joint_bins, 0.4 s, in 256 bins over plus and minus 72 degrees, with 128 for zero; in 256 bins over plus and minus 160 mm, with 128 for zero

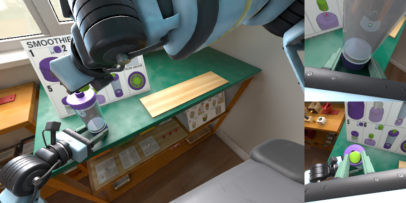R joints 151 23 -96 116 -106 61 70, 500 39 1074, 60 41 -69, 56 -83 0, 29. L joints 44 22 -24 125 -139 59 -9, 518 65 855, 61 -68 -40, -75 -67 0, 61. Torso joints 352. Camera 208 -30 1255, 65 -27 -71, -38 -93 0

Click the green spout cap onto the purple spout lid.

128 126 128 128 127 128 129 0 128 128 128 128 128 128 128 118 128
